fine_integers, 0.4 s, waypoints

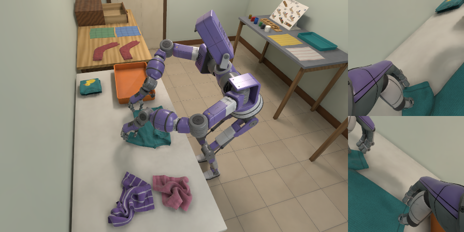R 619 -116 40, 0 0 -100, 100 0 0, 29, tips 15 25 125, 21 69 126, 4 69 126, -12 70 122. L 691 102 39, 0 0 -100, -97 26 0, 29, tips 15 -25 124, 21 -69 125, 4 -69 125, -12 -70 122. Base. Camera 714 931 1034, -23 -66 -71, -96 28 5
61876,-11621,3979,-22173,-22255,94,2909,1475,2472,12453,2081,6866,12576,404,6898,12568,-1239,6969,12169,69119,10230,3929,19147,-24905,-36,2851,1535,-2521,12438,2099,-6881,12507,397,-6862,12527,-1238,-6952,12177,0,0,0

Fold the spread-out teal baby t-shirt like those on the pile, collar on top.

61860,-11583,1708,-22151,-22225,-84,2877,1470,2459,12482,2078,6874,12579,407,6910,12574,-1244,6978,12173,69020,10265,1581,19142,-24907,-41,2894,1547,-2487,12444,2096,-6889,12505,400,-6868,12519,-1240,-6945,12180,2,-1,0
